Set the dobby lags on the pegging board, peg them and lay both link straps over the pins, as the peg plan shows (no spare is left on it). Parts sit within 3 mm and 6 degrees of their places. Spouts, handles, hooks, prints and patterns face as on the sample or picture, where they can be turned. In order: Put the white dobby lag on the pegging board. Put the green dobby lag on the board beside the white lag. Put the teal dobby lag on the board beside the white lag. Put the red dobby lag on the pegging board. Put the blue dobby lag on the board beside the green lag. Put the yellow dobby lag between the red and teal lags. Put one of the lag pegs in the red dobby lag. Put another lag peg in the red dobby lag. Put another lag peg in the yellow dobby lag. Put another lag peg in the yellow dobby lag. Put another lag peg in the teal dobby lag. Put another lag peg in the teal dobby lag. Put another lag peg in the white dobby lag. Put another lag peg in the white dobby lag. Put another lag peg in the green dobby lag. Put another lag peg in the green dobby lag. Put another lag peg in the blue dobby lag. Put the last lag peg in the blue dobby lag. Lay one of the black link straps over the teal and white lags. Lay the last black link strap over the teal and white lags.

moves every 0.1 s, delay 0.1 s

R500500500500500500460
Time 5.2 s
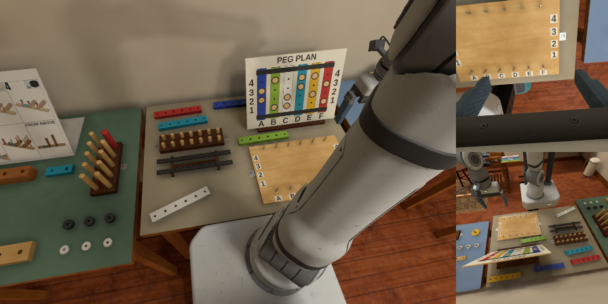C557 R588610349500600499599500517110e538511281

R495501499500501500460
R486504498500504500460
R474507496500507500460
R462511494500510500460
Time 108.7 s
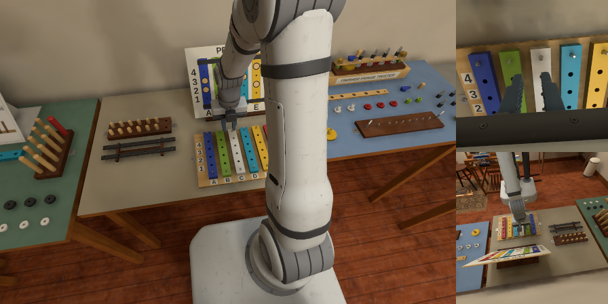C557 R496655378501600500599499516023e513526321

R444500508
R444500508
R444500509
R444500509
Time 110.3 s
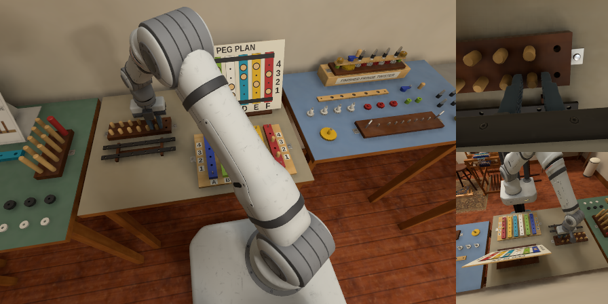C557 R432665388500600500599500516023e480549332

R500499500500500500476
hold
hold
hold
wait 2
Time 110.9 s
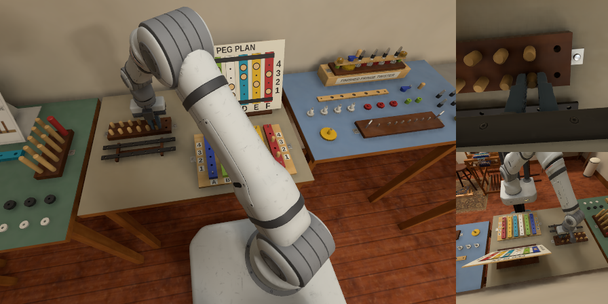C557 R432665388500600500599500516013e480549332

R501498500
R501491500
R502481499
R512470496
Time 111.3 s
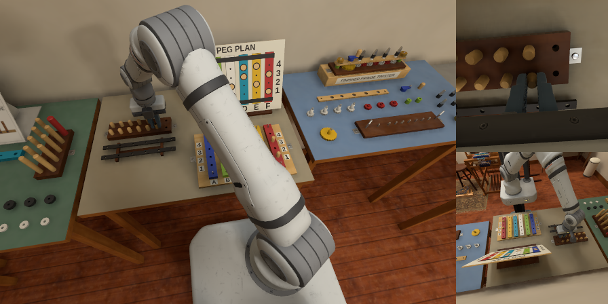C557 R433661388500600500599500516012e481547330

R526466492
R540473489
R549486486
R554495486
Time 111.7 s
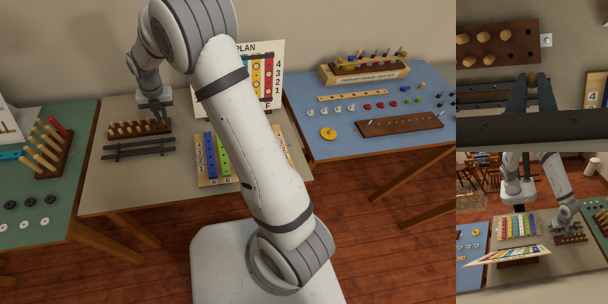C557 R447651384500600500599500516012e492535324

R556498485
R556500485
R555500485
R555500485
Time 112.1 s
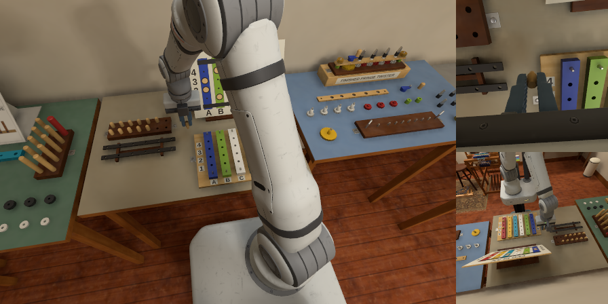C557 R470650378499600500599501516012e504527319

R555500485
R555500485
R555500485
R555500485
